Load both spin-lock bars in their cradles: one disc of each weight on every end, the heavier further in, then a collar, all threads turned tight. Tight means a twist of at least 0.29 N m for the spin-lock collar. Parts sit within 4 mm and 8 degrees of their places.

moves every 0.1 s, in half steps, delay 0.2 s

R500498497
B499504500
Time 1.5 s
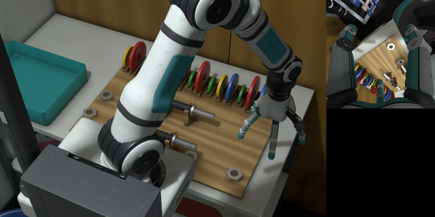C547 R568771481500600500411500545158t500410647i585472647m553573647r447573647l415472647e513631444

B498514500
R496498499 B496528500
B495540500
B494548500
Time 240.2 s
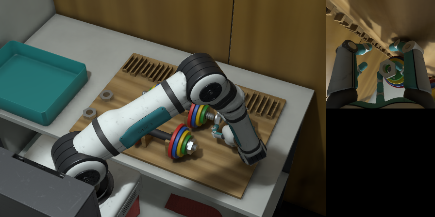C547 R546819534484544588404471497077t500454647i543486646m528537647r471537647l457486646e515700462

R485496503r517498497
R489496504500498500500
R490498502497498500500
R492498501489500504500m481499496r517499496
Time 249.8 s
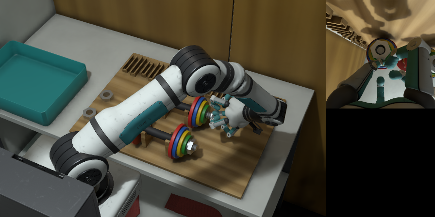C547 R535810536437557553422450462024t500506643i526492608m516522608r484522609l474492608e511700469

R515548520
R520534511t500489506
R518488494t500493503
R506440464t500499500
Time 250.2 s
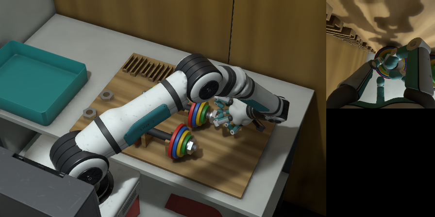C547 R539817544437557553422449462021t500499647i526492608m516522608r484522609l474492608e514710473

R486438435t500503499
R467476417t500505498
R458530428
R463574457
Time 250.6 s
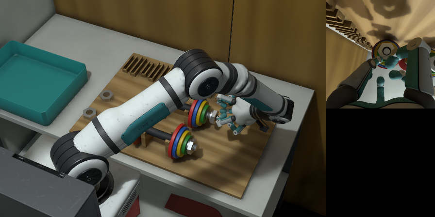C547 R539808534438557553422450463022t500498648i526492608m516522608r484522609l474492608e513703469

R472572490
R482530519
R490482525
R491454514
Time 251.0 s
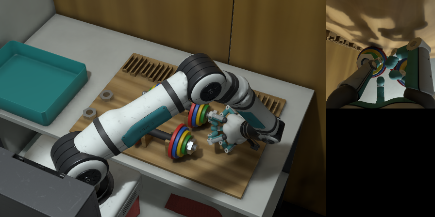C547 R532821528437557553422450462020t500500647i526492608m516522608r484522609l474492608e515704466

R500444513
R512448533t500498501
R519470546t500496502
R522496552
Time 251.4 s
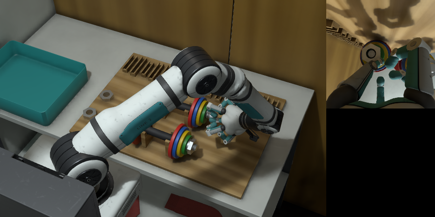C547 R531812531438557553422450462023t500503645i526492608m516522608r484522609l474492608e512699467

R520520545t500493504
R516542534t500491505
R515548520
R520534511t500489506
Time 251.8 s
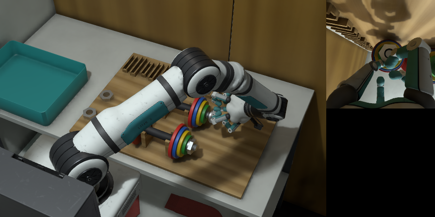C547 R536812542437557553422450462026t500508642i526492608m516522608r484522609l474492608e512704472

R518488494t500494503
R506440464t500501500
R486438435t500504498
R466476418
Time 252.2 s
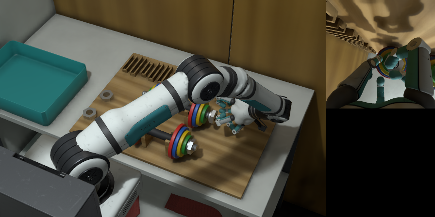C547 R540816544437557553422449462023t500495649i526492608m516522608r484522609l474492608e514711473

R458530428t500502499
R463574457
R472572490
R482528519
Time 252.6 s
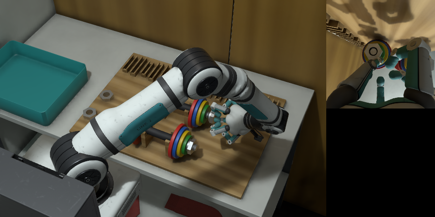C547 R533814528438557554422450463021t500499647i526492608m516522608r484522609l474492608e512699466

R488482524
R493454512
R501444514
R512448533
